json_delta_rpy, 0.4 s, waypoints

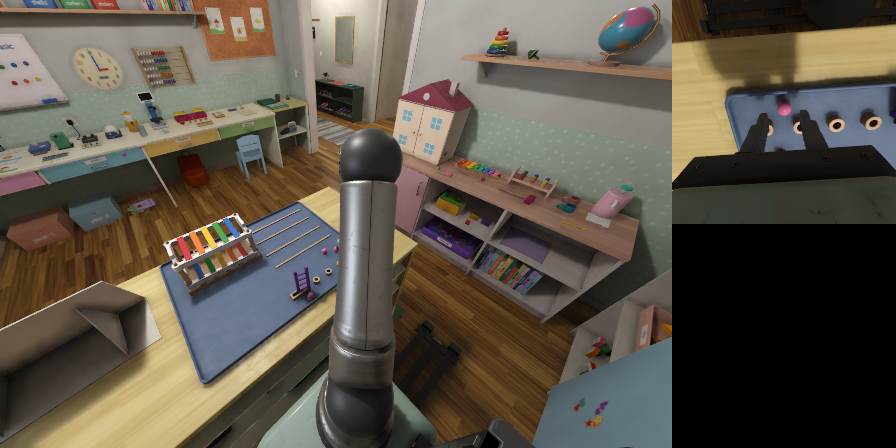R 366 -321 61, 0 0 -100, 0 100 0, 40. Base. Camera -5 94 733, 55 -50 -67, -67 -74 0

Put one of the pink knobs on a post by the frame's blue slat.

{"arm": {"position": {"x": 0.0, "y": -0.1, "z": -38.3}}, "base": {"forward": 0.0, "left": 0.1, "turn_left": 0.0}}
